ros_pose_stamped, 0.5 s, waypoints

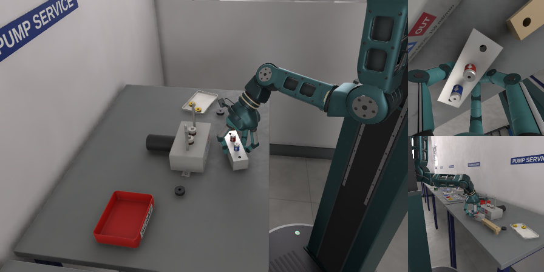R 219 -219 28, 0 0 -100, -97 26 0, 31, tips 0 -49 152, 10 6 145, -10 6 145. Base. Camera 643 434 687, -33 -71 -62, -90 44 -3
pose: {position: {x: 0.2192, y: -0.2186, z: 0.0279}, orientation: {x: 0.609, y: -0.793, z: 0.001, w: 0.002}}
gripper: {position: 0.0309}
thumb: {thumb_x: 0.0000, thumb_y: -0.0487, thumb_z: 0.1521}
index: {index_x: 0.0098, index_y: 0.0057, index_z: 0.1451}
middle: {middle_x: -0.0097, middle_y: 0.0056, middle_z: 0.1448}
base: {forward: 0.0000, left: 0.0000, turn_left: 0.000}

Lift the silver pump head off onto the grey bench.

pose: {position: {x: 0.2194, y: -0.2179, z: 0.0224}, orientation: {x: 0.609, y: -0.793, z: 0.005, w: -0.001}}
gripper: {position: 0.0163}
thumb: {thumb_x: 0.0000, thumb_y: 0.0016, thumb_z: 0.1311}
index: {index_x: -0.0131, index_y: -0.0083, index_z: 0.1236}
middle: {middle_x: 0.0123, middle_y: -0.0074, middle_z: 0.1247}
base: {forward: -0.0002, left: 0.0000, turn_left: 0.000}
